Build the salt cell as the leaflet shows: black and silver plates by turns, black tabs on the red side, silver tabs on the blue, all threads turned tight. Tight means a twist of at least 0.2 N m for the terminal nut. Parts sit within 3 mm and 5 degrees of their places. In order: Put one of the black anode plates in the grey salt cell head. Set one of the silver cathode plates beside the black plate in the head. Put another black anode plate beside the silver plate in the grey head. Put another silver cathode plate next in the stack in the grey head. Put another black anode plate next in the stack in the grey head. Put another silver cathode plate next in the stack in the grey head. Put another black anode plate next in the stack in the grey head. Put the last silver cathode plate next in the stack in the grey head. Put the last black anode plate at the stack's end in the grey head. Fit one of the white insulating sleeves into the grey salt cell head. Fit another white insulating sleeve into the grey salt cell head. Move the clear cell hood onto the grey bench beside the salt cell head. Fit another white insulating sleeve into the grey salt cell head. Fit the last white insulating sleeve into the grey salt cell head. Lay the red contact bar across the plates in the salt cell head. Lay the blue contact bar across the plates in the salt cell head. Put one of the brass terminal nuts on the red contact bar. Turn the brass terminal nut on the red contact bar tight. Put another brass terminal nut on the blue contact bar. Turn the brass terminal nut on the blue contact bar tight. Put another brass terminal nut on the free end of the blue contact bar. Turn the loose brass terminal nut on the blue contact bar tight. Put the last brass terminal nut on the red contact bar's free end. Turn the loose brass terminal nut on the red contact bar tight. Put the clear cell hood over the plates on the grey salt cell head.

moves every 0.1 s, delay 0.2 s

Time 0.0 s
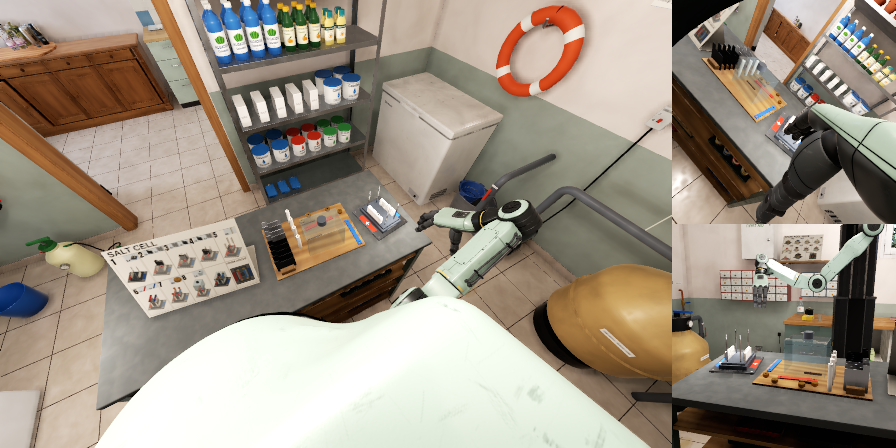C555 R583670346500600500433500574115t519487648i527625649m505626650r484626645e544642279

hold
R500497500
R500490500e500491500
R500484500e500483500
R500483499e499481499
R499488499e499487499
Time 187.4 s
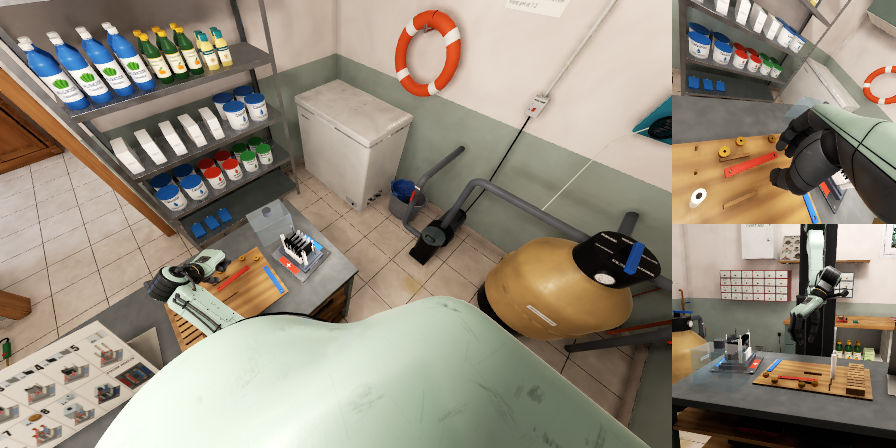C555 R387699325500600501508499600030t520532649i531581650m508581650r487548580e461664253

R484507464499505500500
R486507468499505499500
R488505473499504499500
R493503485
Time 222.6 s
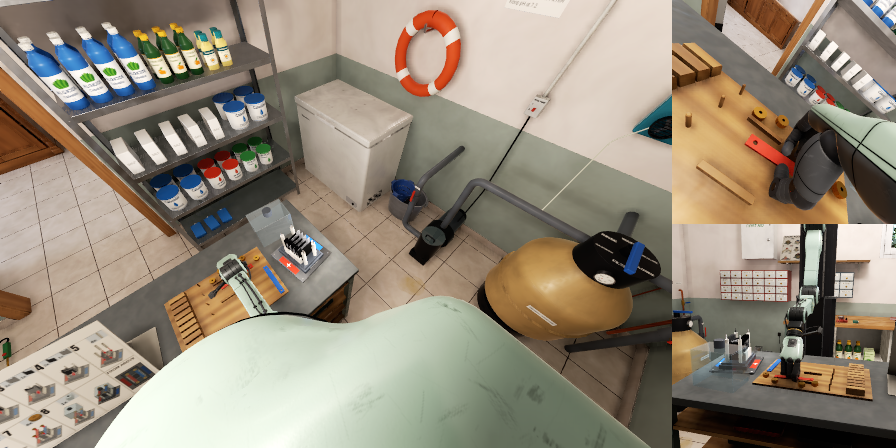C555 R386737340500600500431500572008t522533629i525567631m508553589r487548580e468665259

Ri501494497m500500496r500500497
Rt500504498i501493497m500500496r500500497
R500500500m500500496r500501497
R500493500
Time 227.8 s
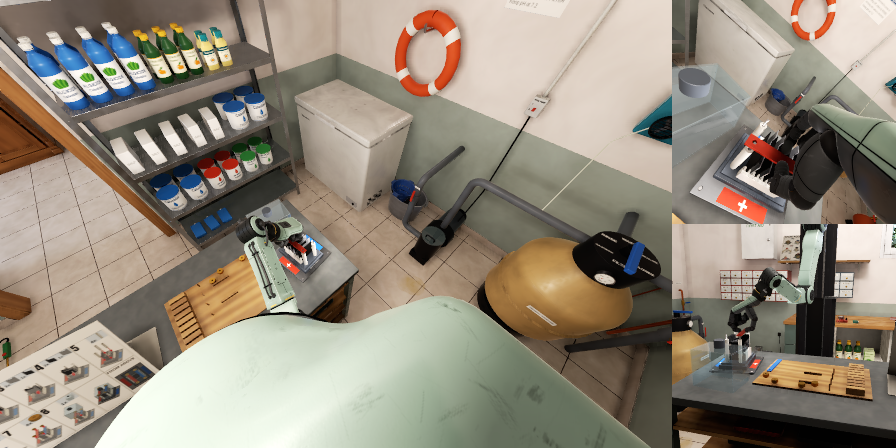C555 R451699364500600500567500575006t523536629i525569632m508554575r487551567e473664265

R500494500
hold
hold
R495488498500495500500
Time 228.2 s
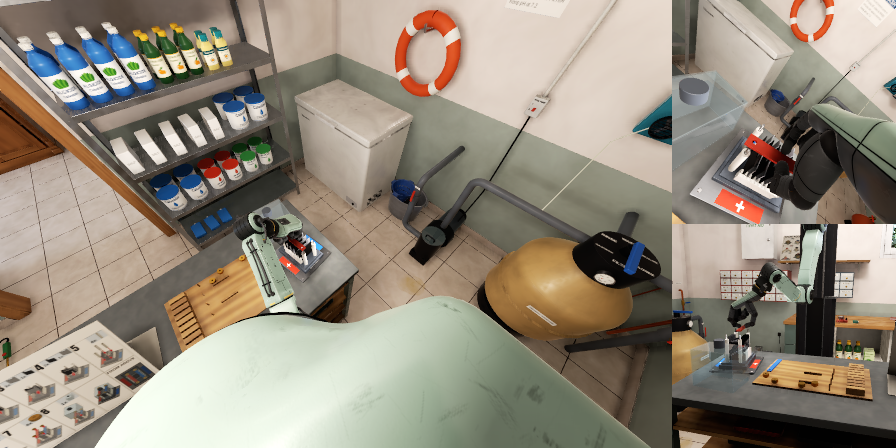C555 R451695364500600500567500575006t523536629i525569632m508554575r487551567e473664266

R489479496500489500500
R481491493499485500500
R474509490499482500500
R471517489500481500500
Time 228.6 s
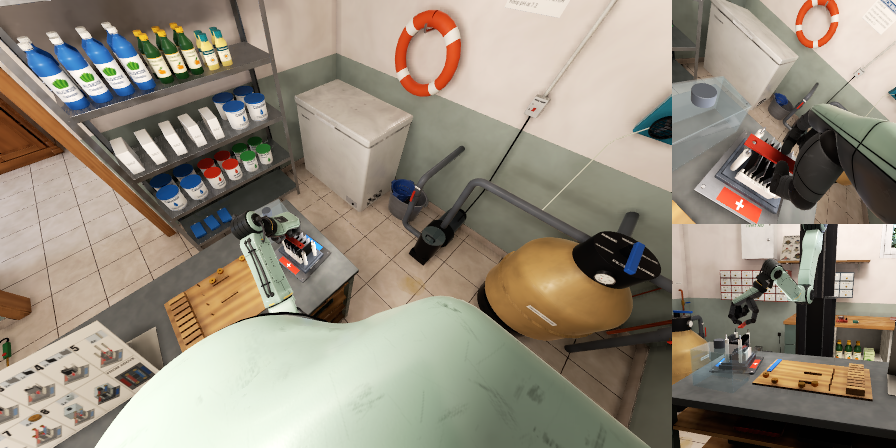C555 R447690363500600500558500582006t523536629i525569632m508554575r487551567e472664265

R471518489500481500500
R471518489500481501500
R472518488500482501500
R472518488500482501500
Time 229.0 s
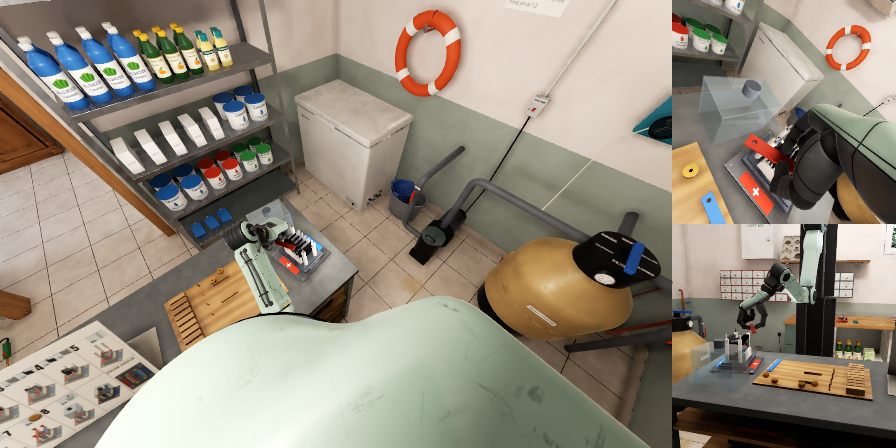C555 R435697358501600500532500595006t523536629i525569632m508554575r487551567e474666259

R471518489500481501500t500505497i501491495
R471518489500481501500
R471518489500481501500
R471517489500482501500
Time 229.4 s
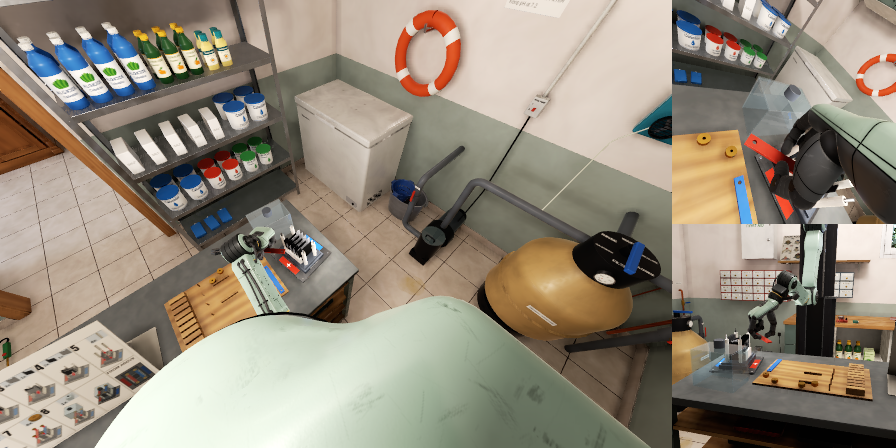C555 R422705353501600499504501600006t523536629i525569632m508554575r487551567e474667255

R472518489500482501500
R472518489500481501500
R471518489500481501500
R471518489500482501500
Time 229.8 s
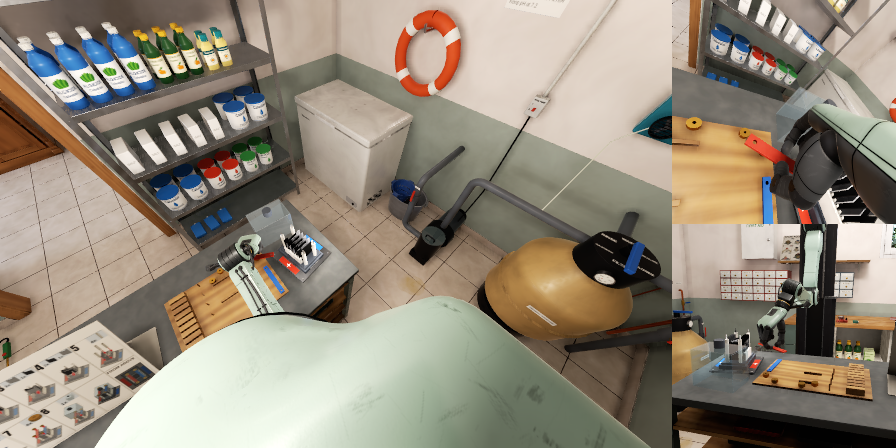C555 R409713348501600499476501597006t523536629i525569632m508554575r487551567e474667254

R471518489500481501500
R471517489500481501500
R472518489500482501500
R476520490500484501500
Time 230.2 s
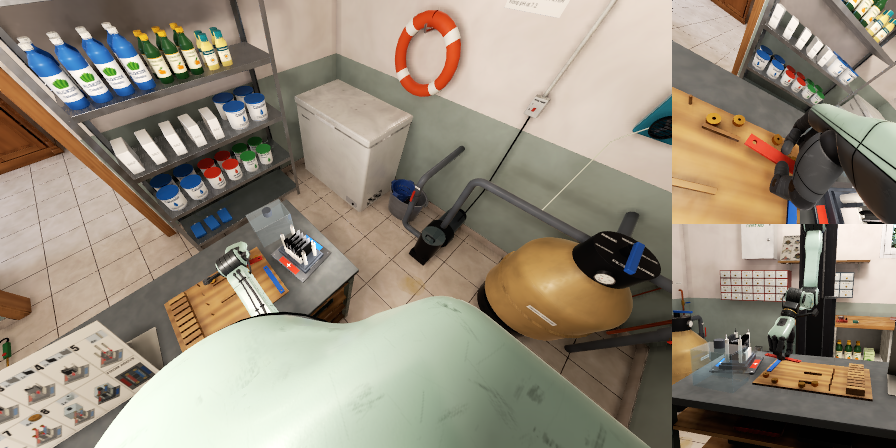C555 R396721343501600500449501586006t523536629i525569632m508554575r487551567e471666256

R481520493500488501500
R490512496500494501500
R497504499500498501500
hold
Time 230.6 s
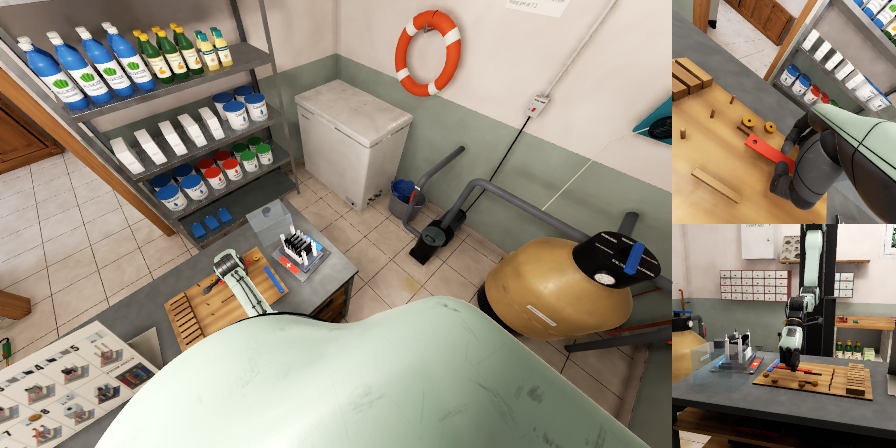C555 R387730340501600500432501573006t523536629i525569632m508554575r487551567e468665258

hold
R501506500
R500513500
R500513500
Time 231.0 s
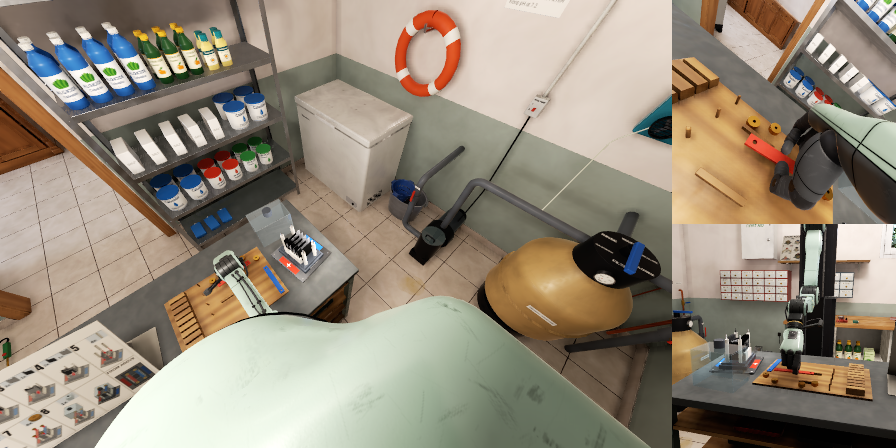C555 R386730340501600500431500572006t523536629i525569632m508554575r487551567e468665258

R500510500
R500509500
R500508500t500503498i501493496
R500504500t500501499i500497499
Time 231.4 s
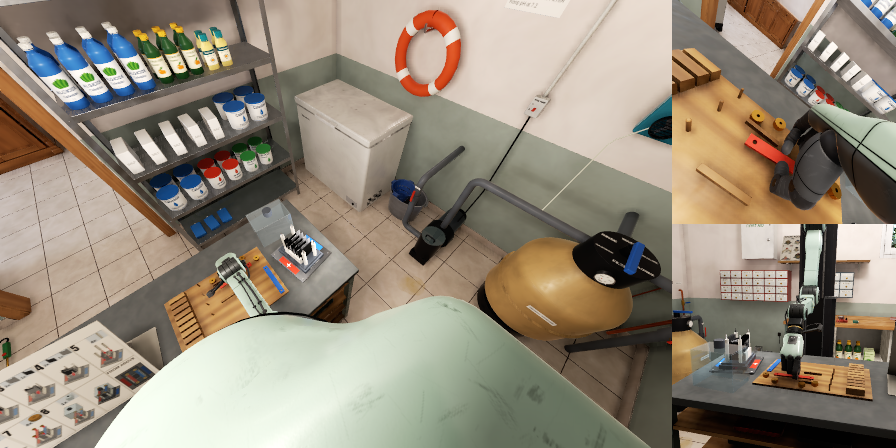C555 R386736340501600500431501573006t523536629i525569632m508554575r487551567e468665259

Rt500499500i500501500
hold
Rt500499500i500502500
Rt500498500
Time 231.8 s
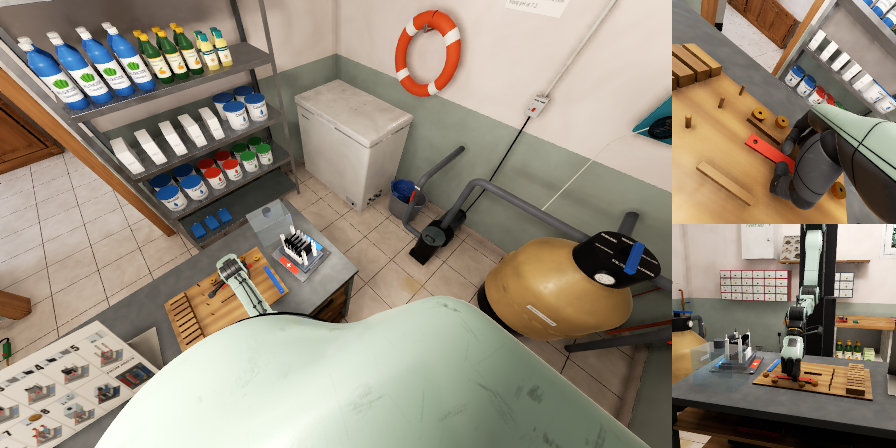C555 R386737340500600500431500573007t523536629i525570631m508554575r487551567e468665259

Rt500496500i500504500
Rt500494500i499510500m500499504r500499504
Rt500493501i498514499m500498508r500497507
Rt499497500i497513499m500499510r500497508
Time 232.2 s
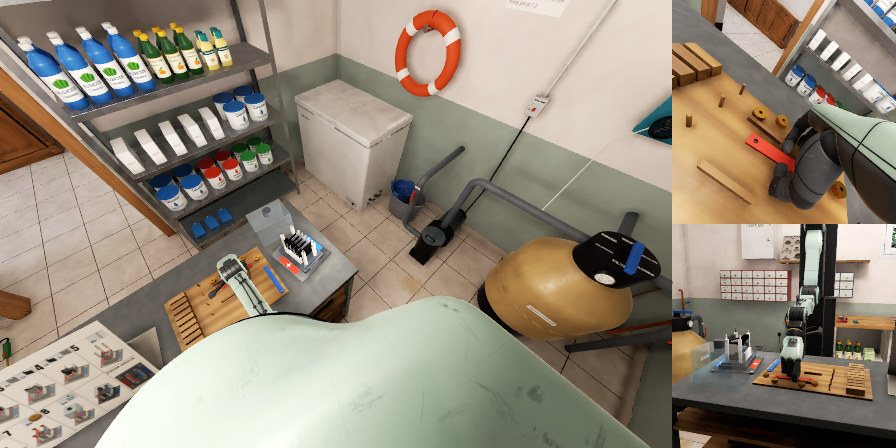C555 R386737340500600500431500573013t523532629i525574631m508554576r487551568e468665259

Rt499500500i497509499m500499508r500499507
Rt499503499i499500500m500500506r500500506
Ri500496500m500500504
Rt500503499i500498500
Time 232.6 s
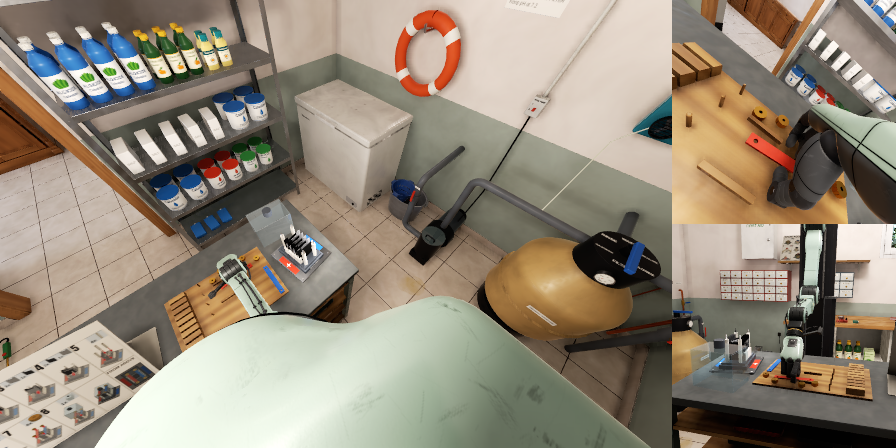C555 R386737340500600500431500573021t522529629i522587630m508552587r487548577e468665259

Rt501505499i501496499m500500498r500500498
Rt501508498i501495498m500500496r500500496
Rt500499500i500498500m500500501r500500501
Rt500498500i500499500m500500502r500500502
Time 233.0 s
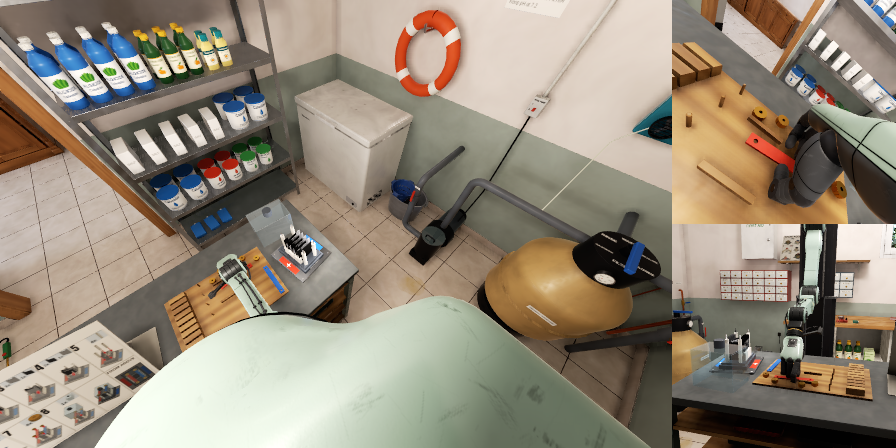C555 R386737340500600500431500573013t523535628i523581629m508552587r487548577e468665259

Rt499495501i499502501m500500503r500500503
Rt500498501i500501501
hold
hold
R500486500
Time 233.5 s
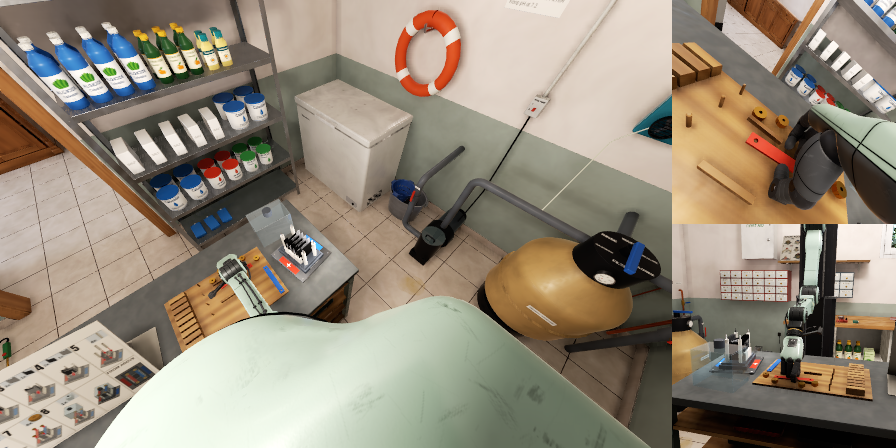C555 R386737340500600500431500573016t522532629i523582630m508552589r487548579e468665259

R500473500
R500469500
R500473500
R500484500
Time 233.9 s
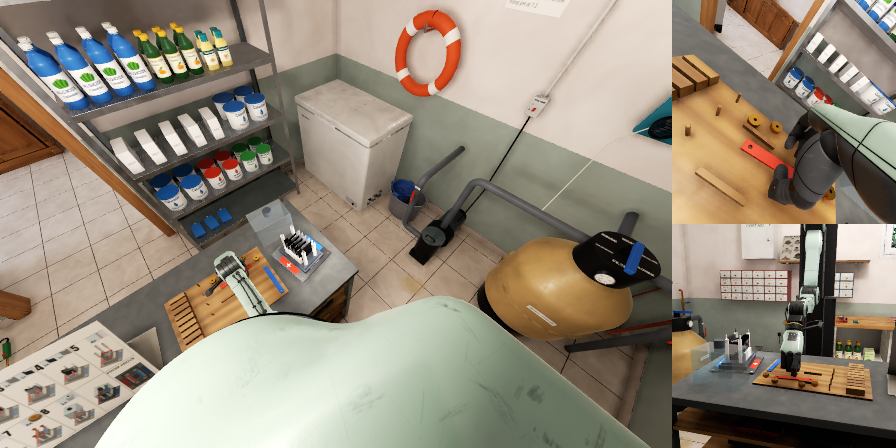C555 R386728340500600500431500573016t522531629i523582630m508552589r487548579e469665258

hold
hold
R499509500500498500500
R499518499
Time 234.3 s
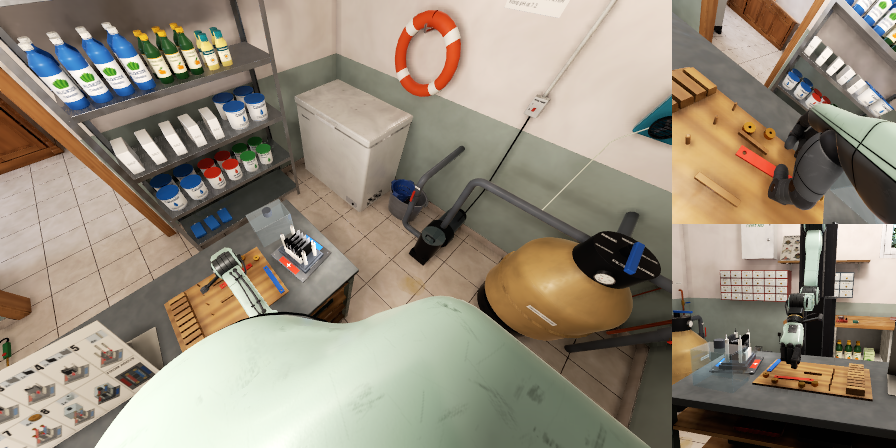C555 R386724340500600500431500573016t522531629i523582630m508552589r487548579e469665258

R499521499500499500500
R499518500
R500515500
R501513500
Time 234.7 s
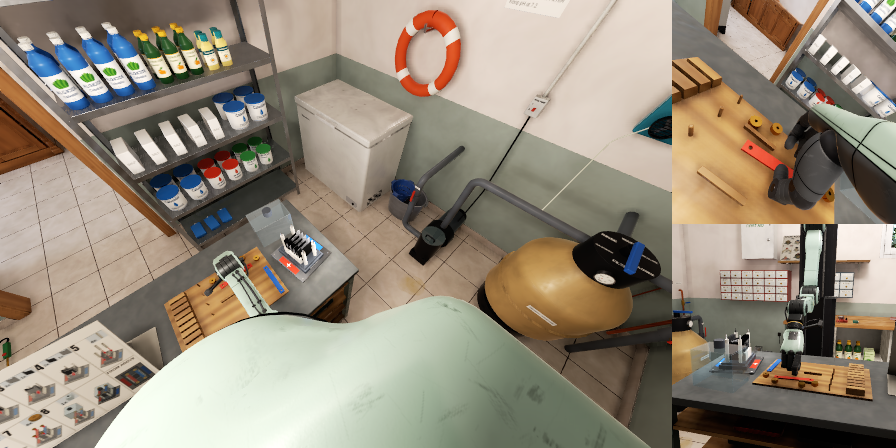C555 R386732339501600500430501571016t522531629i523582630m508552589r487548579e468665259

R500511500
R500509500
R500505500
hold
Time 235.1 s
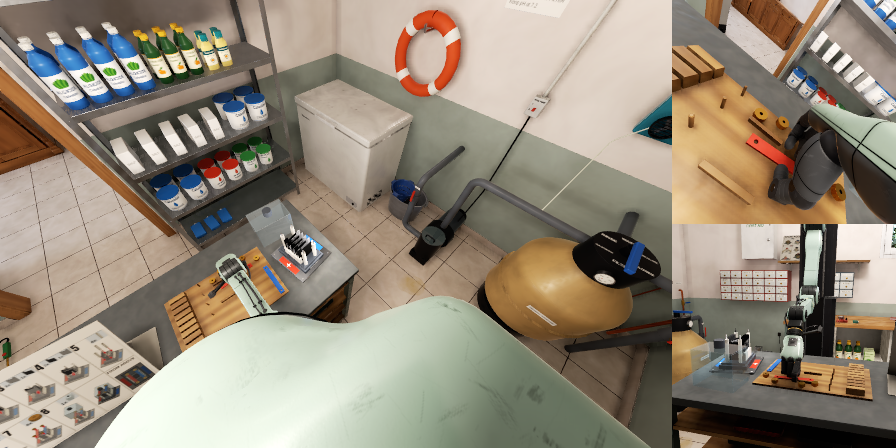C555 R386737340500600500430500571016t522531629i523582630m508552589r487548579e468665259

Rt500502500i500499501
Rt500505500i500496501
hold
Ri501495500
Ri501495500
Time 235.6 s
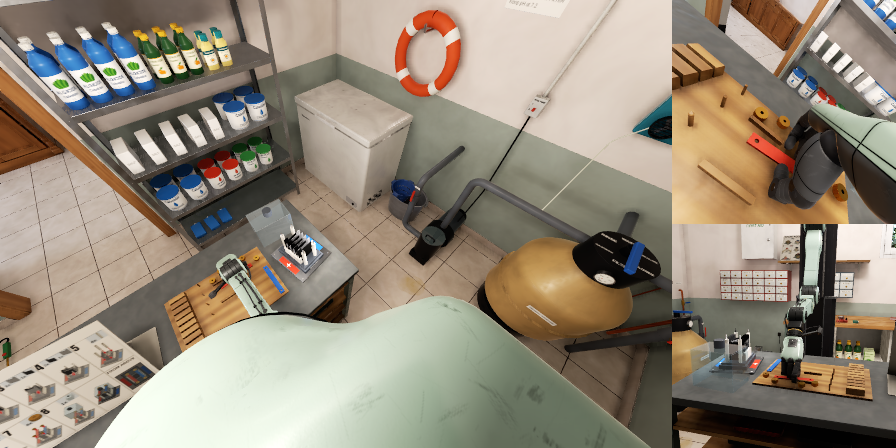C555 R386737340500600500430500571014t522533629i523580630m508552589r487548579e468665259

Rt500496500i501495500
Ri500495500
Ri500495501
Rt500499500i500496501
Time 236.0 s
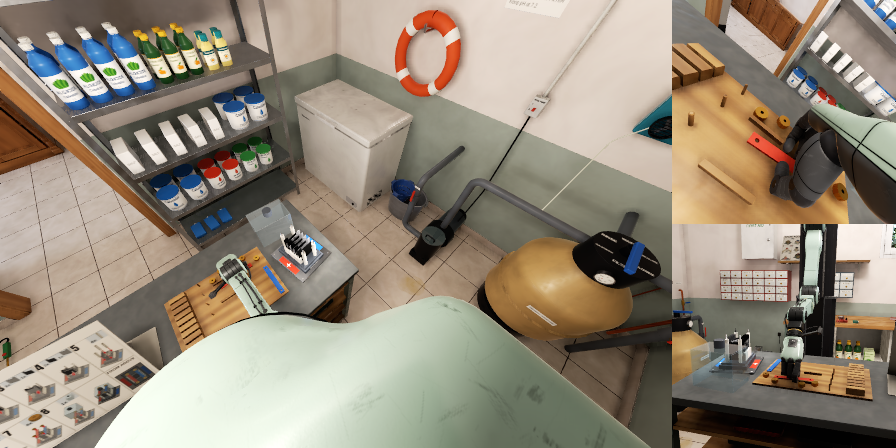C555 R386738340500600500430500571009t522534629i524573630m508552589r487548579e468665259

Ri501496501
Ri501495500
Ri501495500
Rt500501500i500499500
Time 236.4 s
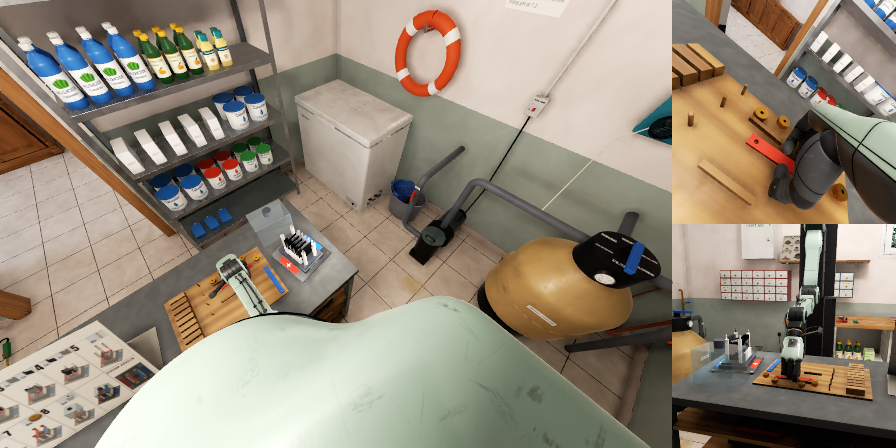C555 R386737340500600500430500571009t522532629i525568631m508552589r487548579e468665259

Rt500504499i500498499m500500499r500500499
Rt500505498i500498498m500500497r500500497
Rm500500496r500500496
Rm500500496
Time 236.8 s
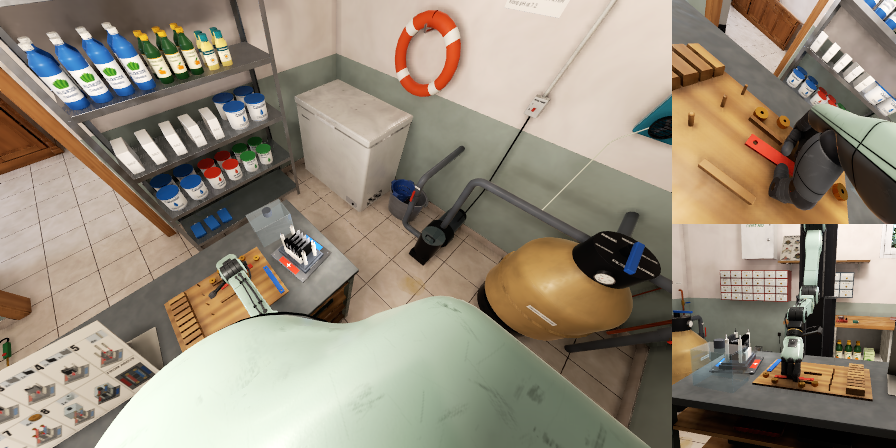C555 R386737340500600500430500571007t522533629i525567631m508552589r487548579e468665259

Ri501495497m500500496r500500497
Rt500503498i501494497m500500496r500500497
R500500500
R500493500t500504498i501493497m500500497r500501497
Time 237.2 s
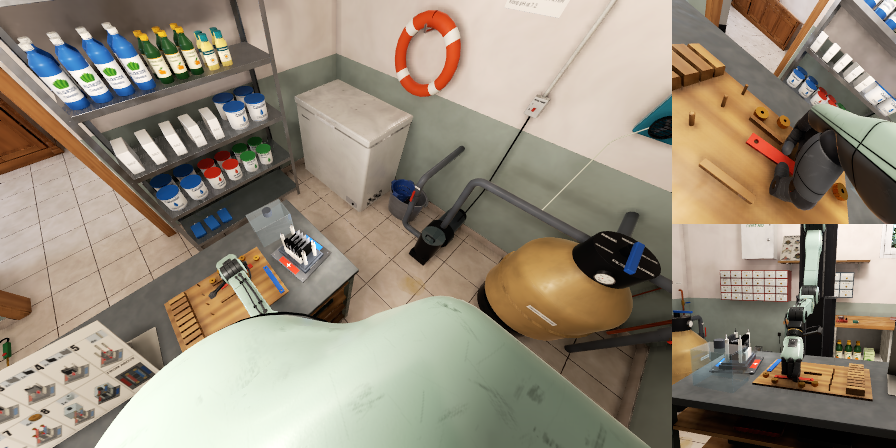C555 R386737340500600500430500571007t522535629i525569631m508552583r487548574e468665259

R499485501t500505497i501492496m500500497r500501497
R500481501500503500500
R502481501500506500500i502491495m500501497r500501497
R507481503500510500500
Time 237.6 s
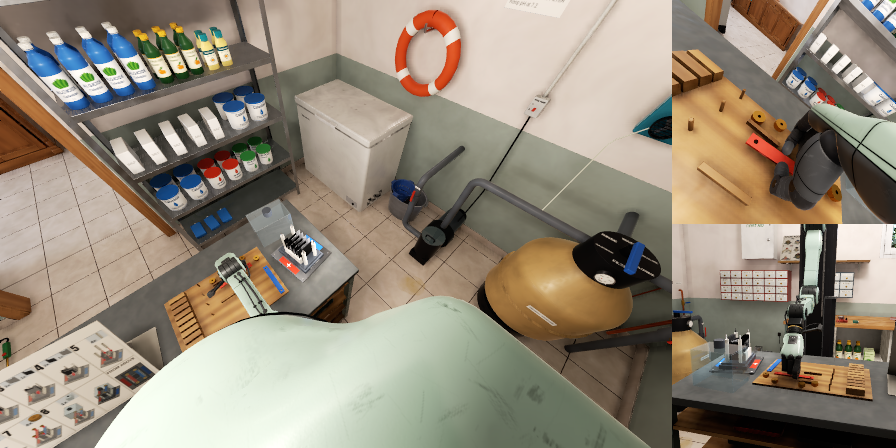C555 R386733339500600500430500572006t523535630i524569631m508552580r487549571e468665259

R513480505500513500500
R521481508500515500500m500501498r500502499
R526483510500517500500
R528483511500518499500
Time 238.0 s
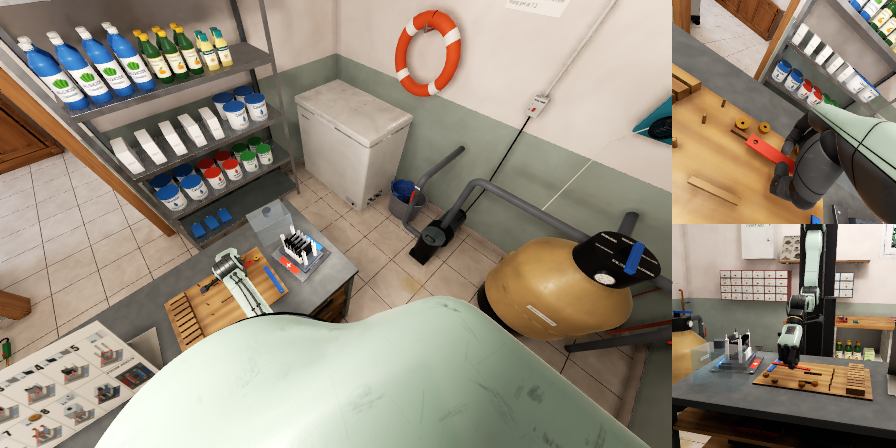C555 R392724342500600500446500584006t523536630i525569631m508554577r487551568e471666256

R529483511500518499500
R529483511500518499500
R529483511500518499500
R529483511500519499500
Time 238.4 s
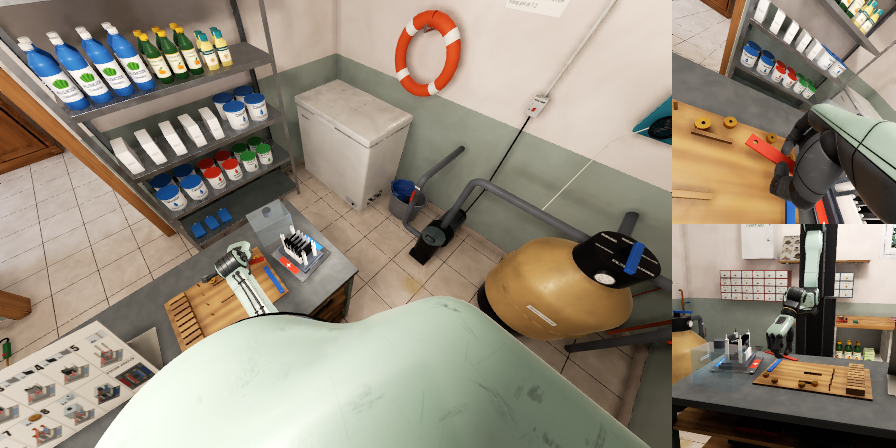C555 R405716347500600500471500596007t523536630i525569631m508554576r487552568e474667254

R529483511500519499500
R529483511500518499500
R528483511500518499500
R528483511499518499500
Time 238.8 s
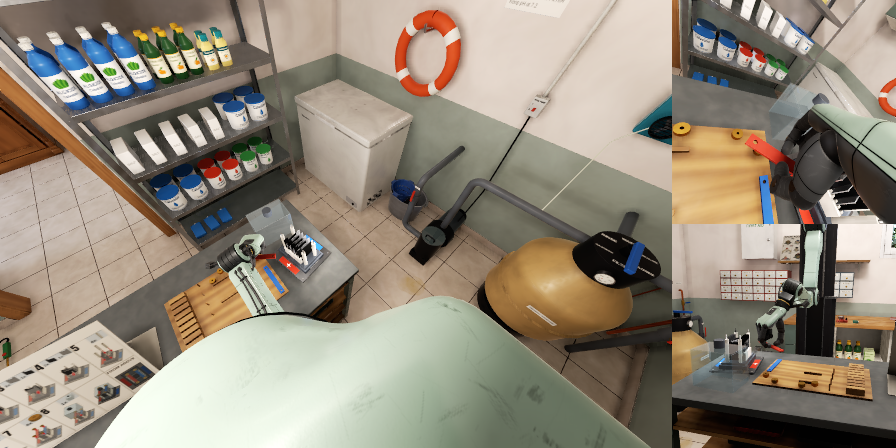C555 R416709351499600500496500600007t523536630i525569631m508554576r487552568e474667254

R529483511499518499500
R529482512500518499500
R529482512500519499500
R528483511500519499500
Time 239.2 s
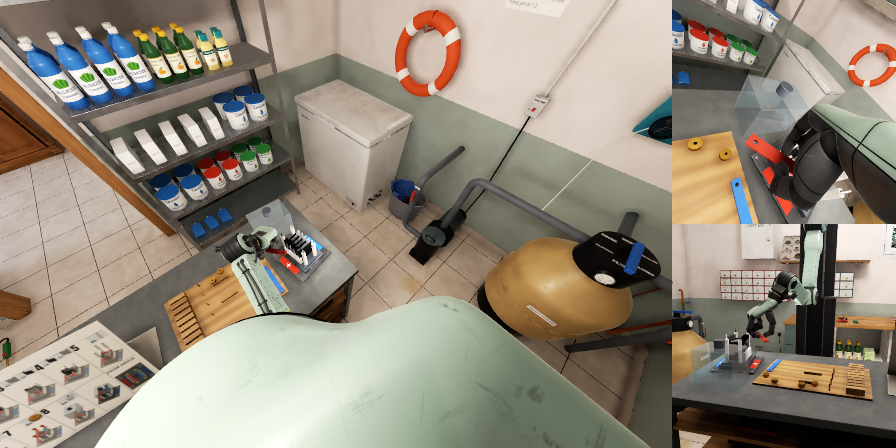C555 R429702355499600500523500597007t523536630i525569631m508554576r487552568e474666257

R529483511500518499500
R529483511500518499500
R528486511499518499500
R523499509499513499500
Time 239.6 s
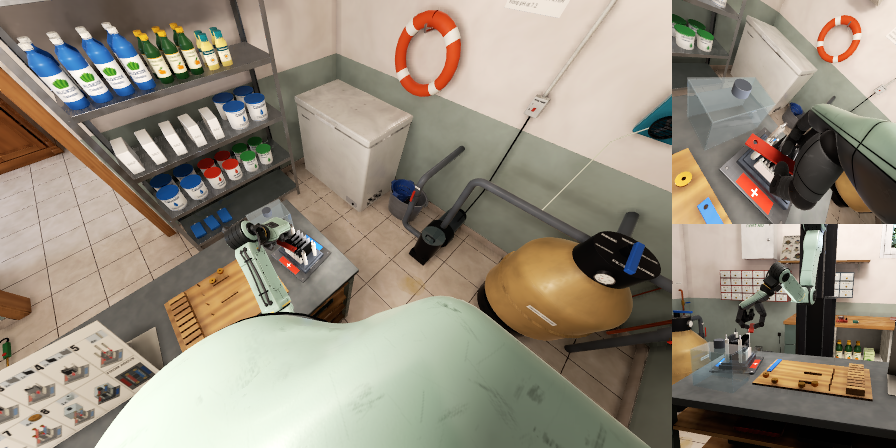C555 R443693361499600500553500585007t523536630i525569631m508554576r487552568e473665263

R516513507500507499500
R508512503
hold
R500500500500500500500
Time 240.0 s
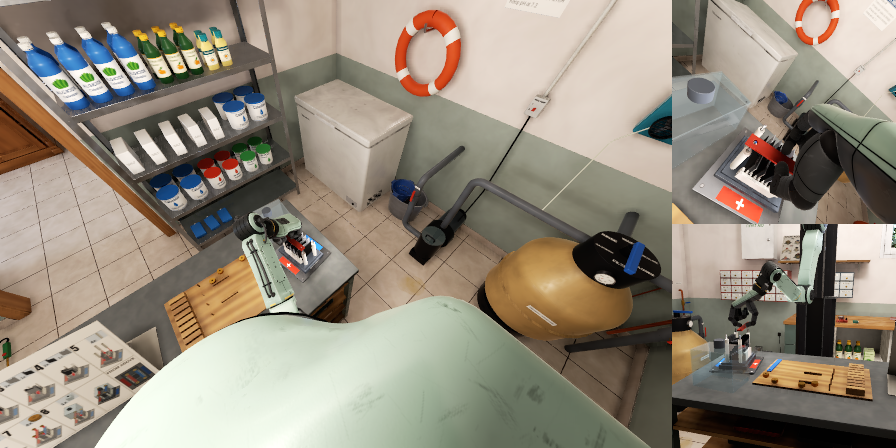C555 R450695364500600500564500577007t523536630i525569631m508554576r487552568e473664265

hold
R499498500
R495487498500495500500
R490480496500489500500
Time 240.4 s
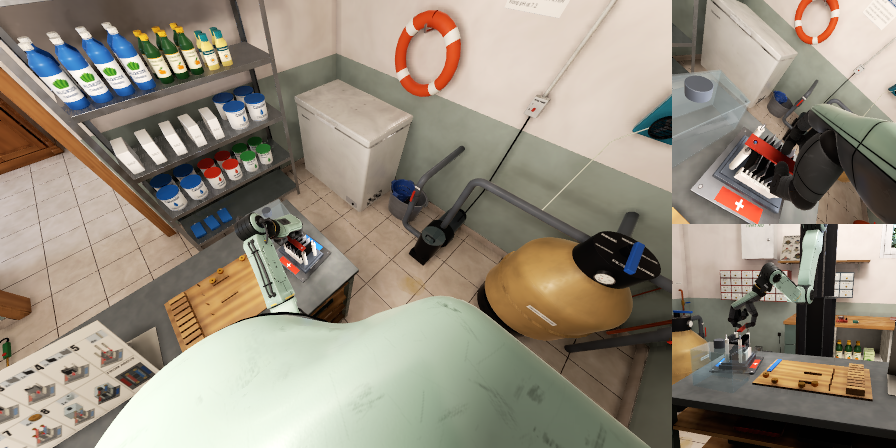C555 R451695364500600500564500577007t523536630i525569631m508554576r487552568e473664265

R481492493500485500500
R474508490500483500500
R471516489500482500500
R471518489500481500500
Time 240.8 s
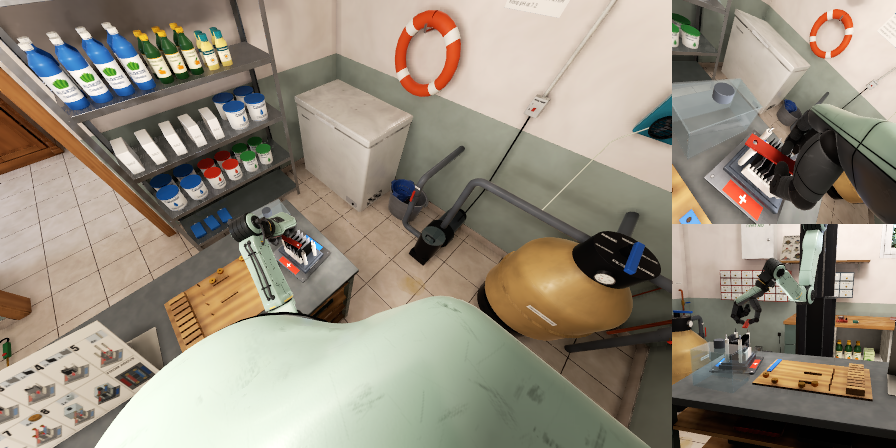C555 R443692361500600500546500589007t523536630i525569631m508554576r487552568e473665263

R471518489500481500500
R472518489500482501500
R471518488500482501500
R471518488500481501500
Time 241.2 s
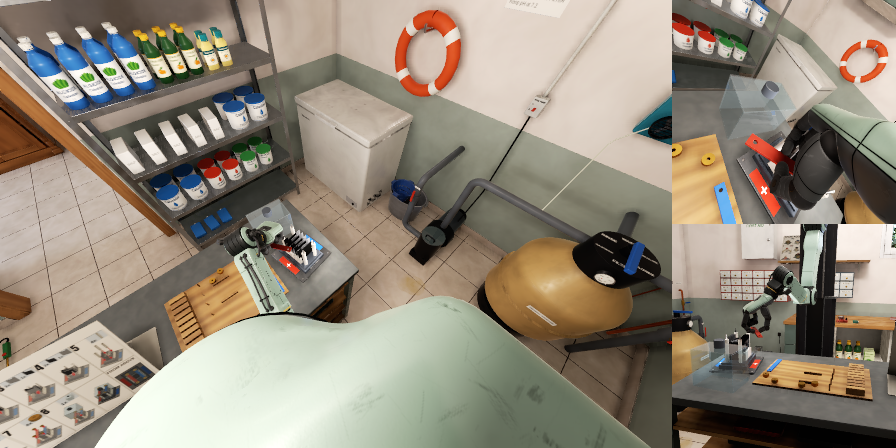C555 R430700356501600500519500598007t523536630i525569631m508554576r487552568e474666257

R471518489500481501500
R471518489500482501500
R471518489500482501500
R472518489500481501500
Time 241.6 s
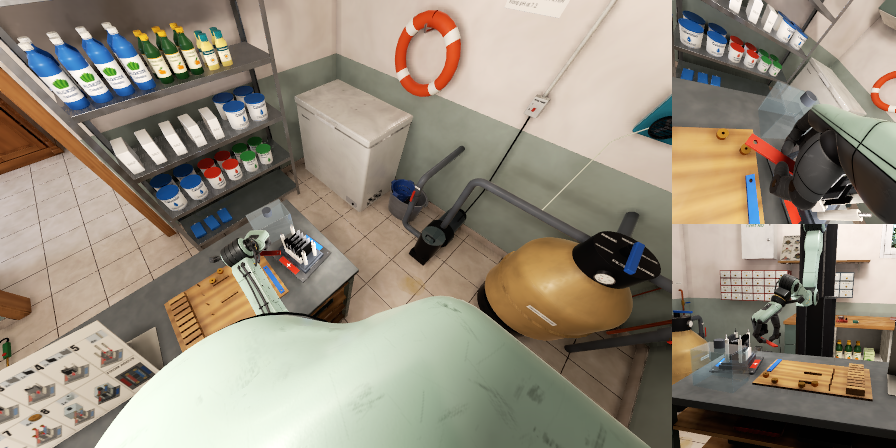C555 R417708351501600500490500600007t523536630i525569631m508554576r487552568e475667255

R472518489500481501500
R471518489500482501500
R471517489500482501500
R471517489500481501500
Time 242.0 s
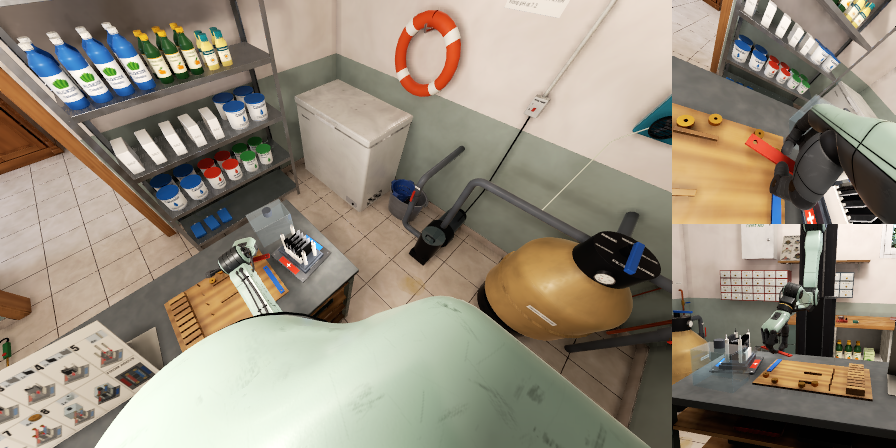C555 R404716346501600500463500593007t523536630i525569631m508554576r487552568e474667254

R471517489500481501500
R472518490500482501500
R476520491499485501500
R481520493499488501500
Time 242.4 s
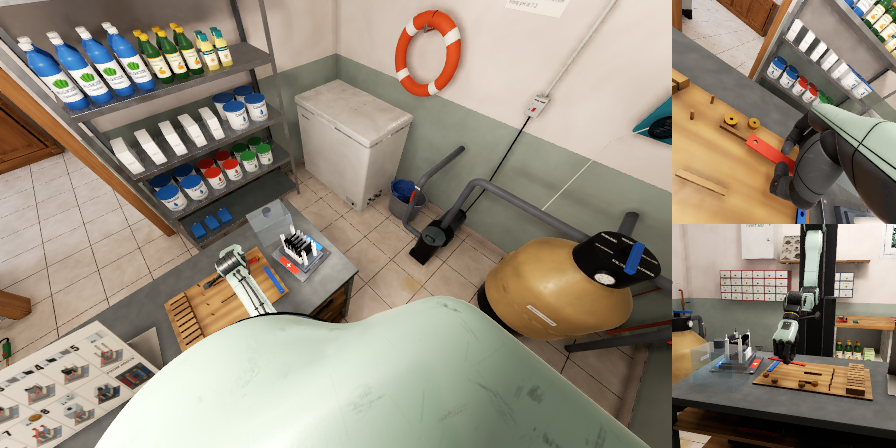C555 R391724342501600500438501578007t523536630i525569631m508554576r487552568e470666257

R489513496500493501500
hold
hold
hold
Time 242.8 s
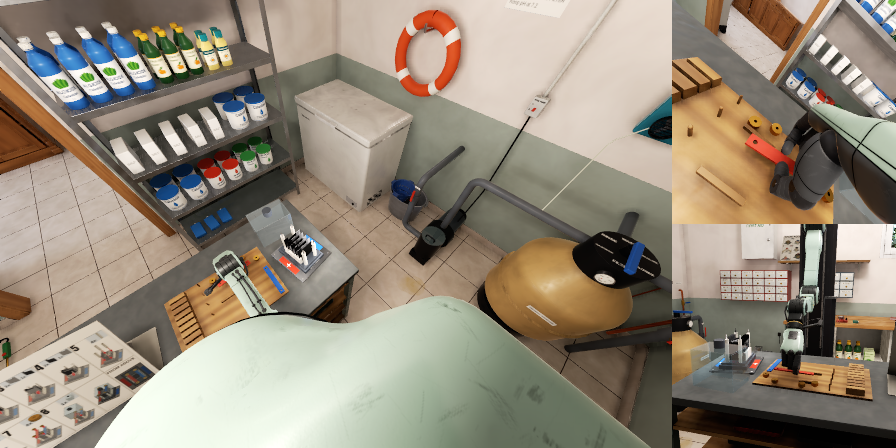C555 R386730339501600500429501571007t523536630i525569631m508554576r487552568e468665258

R500506500
R500513500
R500513500
R500510500
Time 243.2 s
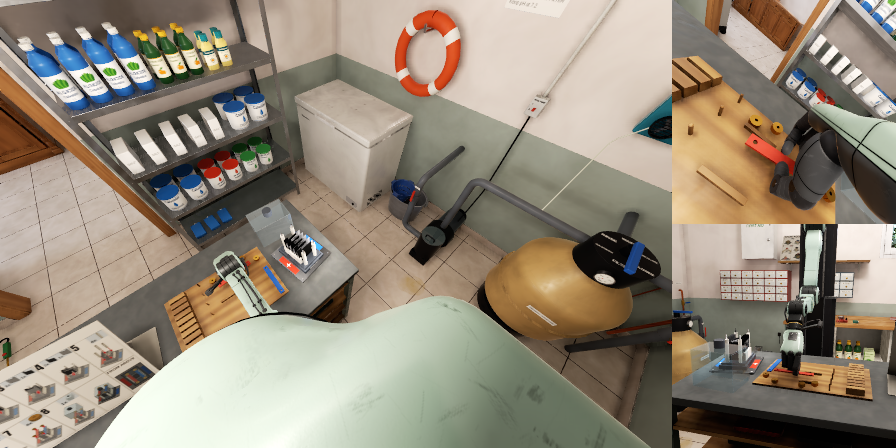C555 R386733340501600500429501571007t523536630i525569631m508554576r487552568e468665259

R500508500
R500508499t499503498i501493496
Rt499501499i500498499
Rt500499500i500501500
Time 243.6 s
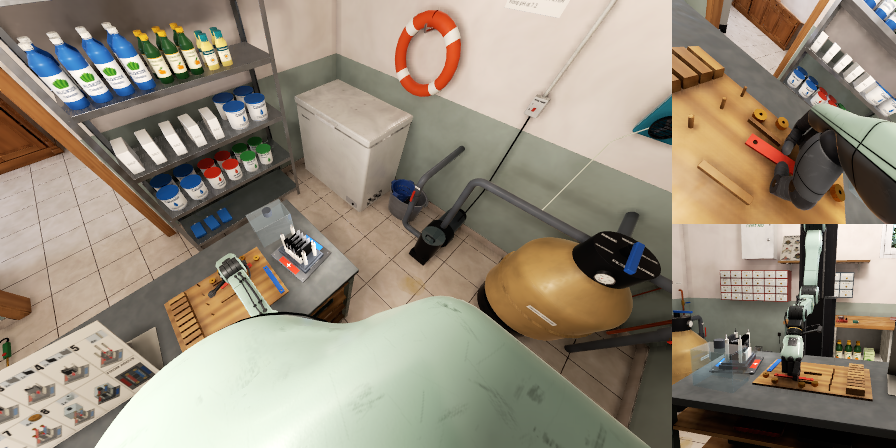C555 R386736340500600500429501571007t523536630i525569631m508554576r487552568e468665259

R501501500
Rt500498500i500501500
Ri500502500
Rt500497500i499504500
Rt500494500i499510499m500499504r500498503
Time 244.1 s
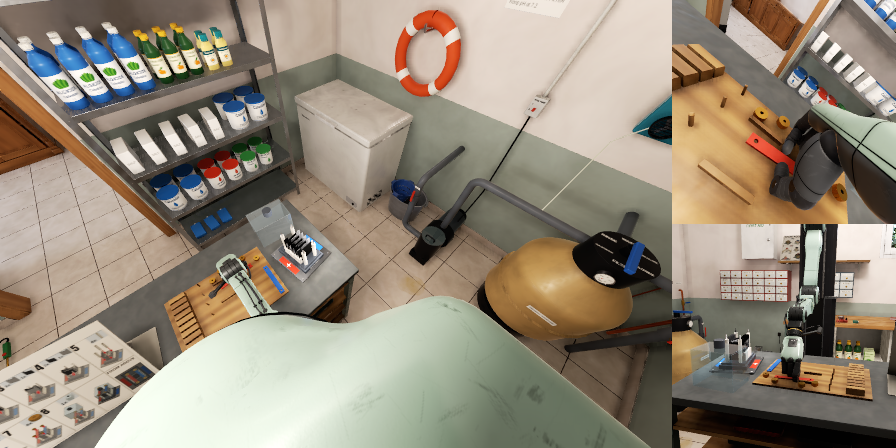C555 R386737340500600500429500571008t523535630i525570631m508554576r487552568e468665259

Rt500494500i498514499m500499507r500499506
Rt500497499m500500507r500499506
Rt500500499i499503500m499500507r500499507
Rt500502499m499500506r500498505
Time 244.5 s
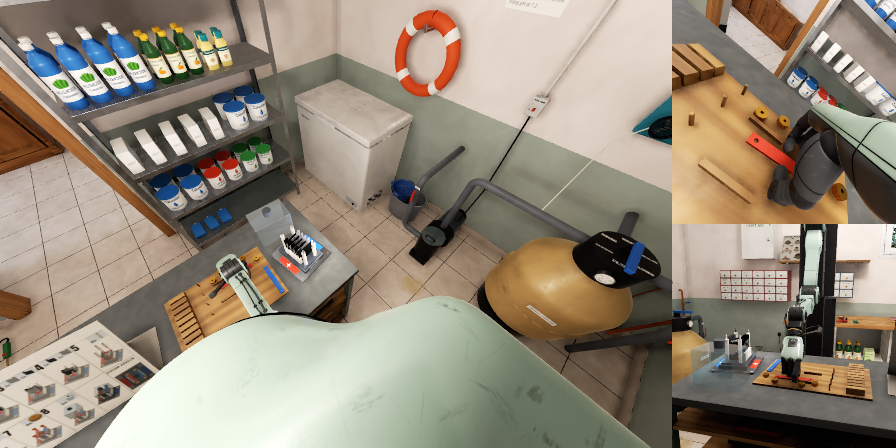C555 R386737340500600500429500571020t522528629i523582630m508553581r487551572e468665259

Rt500503500i500497500m500499506r500498505
hold
hold
hold
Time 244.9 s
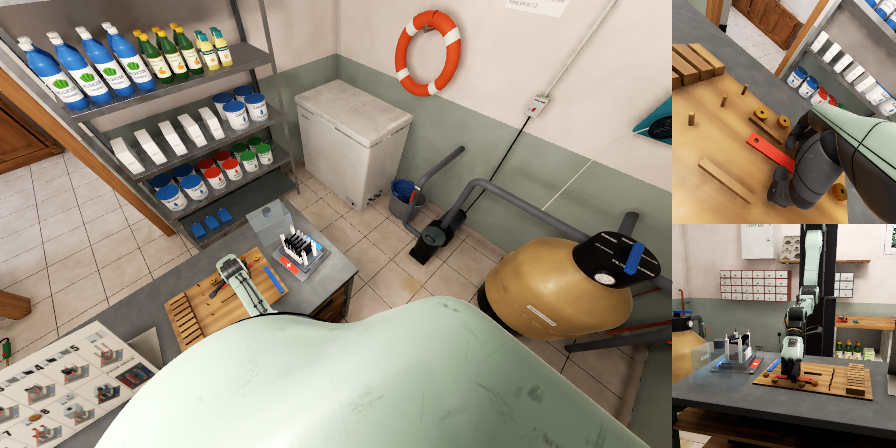C555 R386737340500600500429500571018t522530628i523582630m508553588r487548579e468665259

R500486500
R500473500
R500469500
R500473500
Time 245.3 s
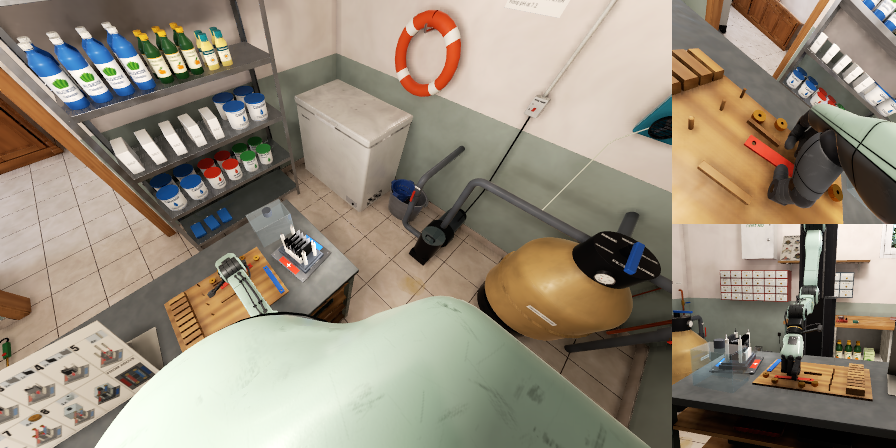C555 R386733339500600500429500571017t522531629i523582630m508552589r487548580e468665259

R500484500
hold
hold
R500509500
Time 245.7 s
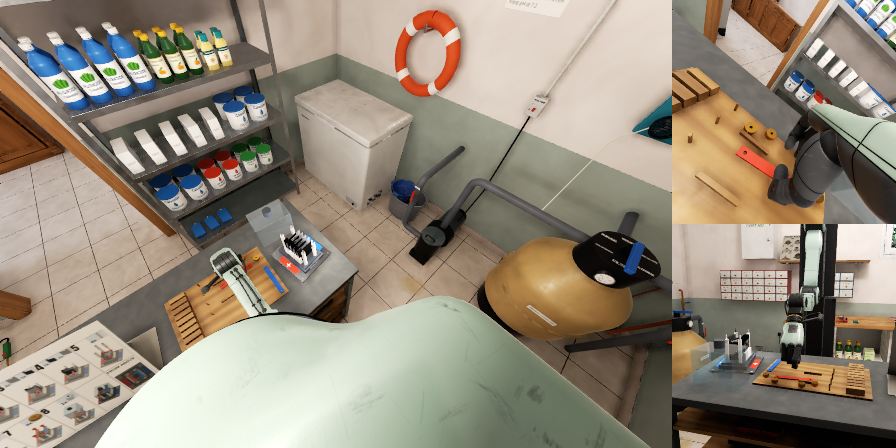C555 R386724339500600500429500571017t522531629i523582630m508552589r487548580e469665258

R500518499500501500500
R500521499
R500519500
R500515500
